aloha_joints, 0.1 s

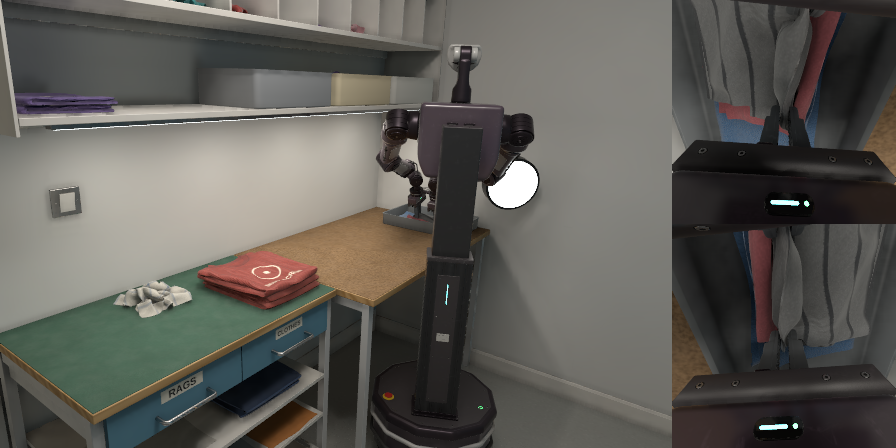R joints 45 -6 -50 41 -39 -67 18, 594 14 855, 24 -13 -96, 85 -45 28, 10. L joints 53 10 -51 37 -53 -36 -34, 654 111 859, 25 -13 -96, -85 45 -28, 11. Torso joints 863. Base. Camera -1883 163 1517, 95 14 -28, 16 -99 3
[0.919, 0.182, -0.891, 0.647, -0.920, -0.630, -0.595, 0.10, 0.789, -0.106, -0.865, 0.716, -0.675, -1.170, 0.323, 0.09, 0.863, 0.000, 0.000, 0.000]

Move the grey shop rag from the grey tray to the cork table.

[0.910, 0.196, -0.889, 0.680, -0.923, -0.634, -0.583, 0.06, 0.785, -0.097, -0.871, 0.743, -0.678, -1.184, 0.333, 0.06, 0.863, 0.000, 0.000, 0.000]
